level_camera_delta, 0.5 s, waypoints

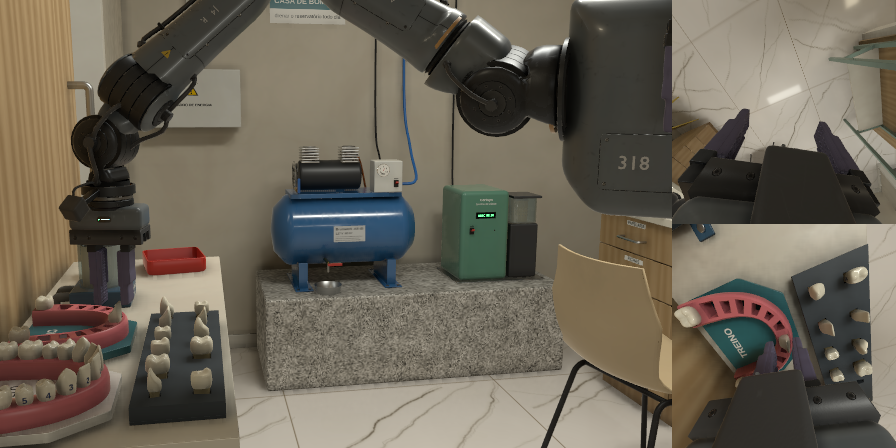R -304 259 930, 0 100 0, 100 0 0, 25. L 345 14 606, 0 100 0, -91 0 41, 94. Base. Camera 333, 0 17 99, 100 0 0

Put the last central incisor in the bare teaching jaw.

R553498508500483500503 L500500500 B500500500
